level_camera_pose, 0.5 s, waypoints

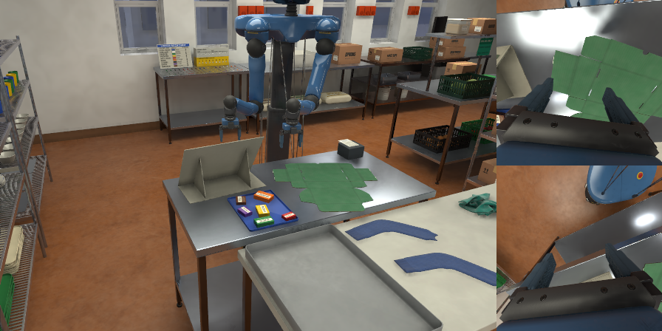R -94 788 2048, 0 100 0, 99 0 16, 94. L 245 761 1901, 0 100 0, 99 0 16, 94. Base. Camera 927, 1 42 91, 100 -2 0
R477697762500600500599500516094 L561690725500600500599500516094 B500500500

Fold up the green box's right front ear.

R477705762500600500599500516094 L561698725500600500599500516094
